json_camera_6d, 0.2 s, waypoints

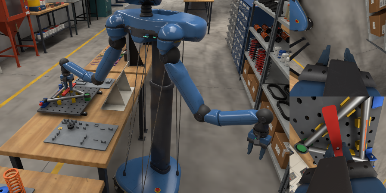R -622 -66 2015, 2 88 48, -98 -7 17, 30. L 557 289 1235, 3 88 47, 73 31 -62, 47. Base. Camera 1028, -2 -88 -48
{"right": {"position": [-0.622, -0.066, 2.015], "rotation": [-0.181, 0.477, -0.860, -0.983, -0.074, 0.167], "gripper": 0.030}, "left": {"position": [0.557, 0.289, 1.235], "rotation": [0.687, -0.361, 0.630, 0.726, 0.308, -0.615], "gripper": 0.047}, "base": [0.000, 0.000, 0.000]}

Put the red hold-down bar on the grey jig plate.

{"right": {"position": [-0.622, -0.063, 2.017], "rotation": [-0.181, 0.477, -0.860, -0.983, -0.074, 0.166], "gripper": 0.019}, "left": {"position": [0.557, 0.289, 1.235], "rotation": [0.688, -0.360, 0.630, 0.726, 0.319, -0.610], "gripper": 0.047}, "base": [0.000, 0.000, 0.000]}
